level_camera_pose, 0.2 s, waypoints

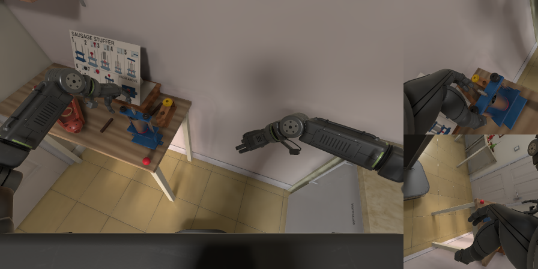R 182 597 326, -2 93 37, -95 10 -31, 60, tips 13 3 104, 20 75 106, 5 76 105, -9 34 55, -18 33 50. L -310 504 453, -4 100 2, -63 -1 -77, 58, tips 13 -4 104, 20 -74 106, 5 -74 105, -8 -34 55, -18 -33 50. Base. Head 0 57. Camera 790, 0 84 54, 100 0 0
R545649331498593537405510469060t500500500i500500500m500500500r500500500l500500500 L422626363496600502437499423058t500500500i500500500m500500500r500500500l500500500 B500500500 E500500

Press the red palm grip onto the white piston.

Ri500499500m500501500r500500499 L430640342490599504450498413058t500501500 B500500499 E501500
